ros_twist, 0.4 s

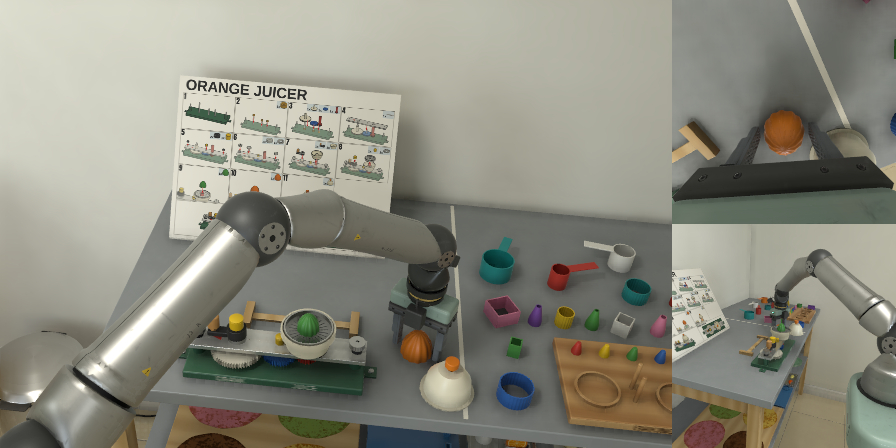R 513 -464 20, 0 0 -100, -42 -91 0, 69. Base. Camera -473 -351 990, 81 4 -59, 9 -99 5

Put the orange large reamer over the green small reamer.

twist: {linear: {x: 0.000, y: 0.000, z: 0.001}, angular: {x: 0.00, y: 0.00, z: 0.00}}
gripper: {position: 0.052}
cmd_vel: {linear: {x: 0.000, y: 0.000}, angular: {z: 0.000}}
